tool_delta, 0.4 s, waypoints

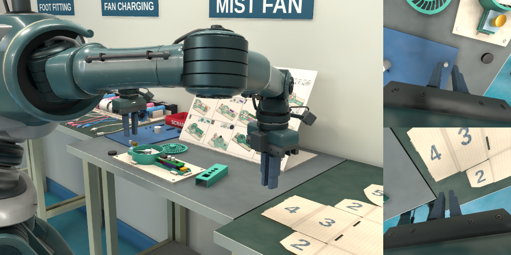R 164 354 827, 0 100 0, 52 0 -86, 10. L -210 404 1373, 0 100 0, -71 0 -70, 22. Base. Camera 452, 0 27 96, 100 0 0

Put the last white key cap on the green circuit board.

R500500500 L494498514500500500500 B500500500
